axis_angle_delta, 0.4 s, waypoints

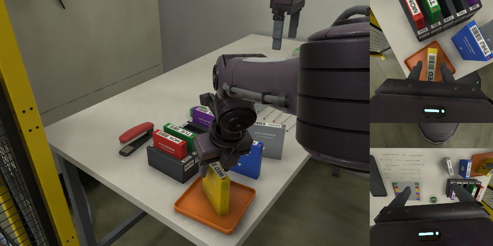R 494 -130 312, 0 0 -100, 0 100 0, 110. L 513 207 98, 31 -22 -93, -59 -81 0, 48. Camera 239 697 550, 50 -70 -51, -82 -56 -4

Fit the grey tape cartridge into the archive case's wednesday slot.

right position: 0.0 0.0 0.0; rotation: 0.73 -0.67 0.17 0.1
left position: -0.4 -2.6 6.0; rotation: 0.19 0.12 -0.98 4.5; gripper: 8.8
